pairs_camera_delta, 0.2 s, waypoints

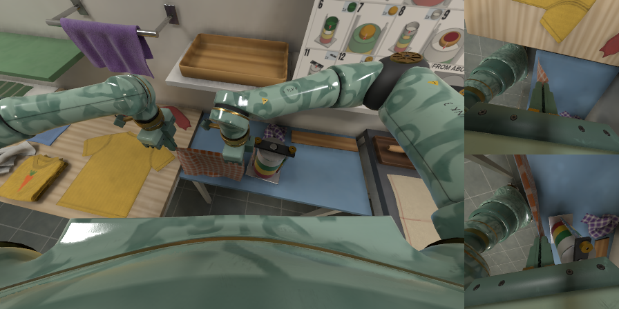R 24 13 491, 12 47 87, 22 -87 44, 2. L -199 -27 515, 8 49 87, 23 -86 46, 2. Base. Camera 662, 0 -48 -88

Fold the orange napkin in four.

R: position x=+3 y=-6 z=+30 rotation rx=+4.4 ry=+4.0 rz=-2.4 grip=-2 | L: position x=+4 y=-6 z=+29 rotation rx=+4.4 ry=+0.3 rz=-0.5 grip=-2 | base forward=+0 left=+0 turn_left=+0.1
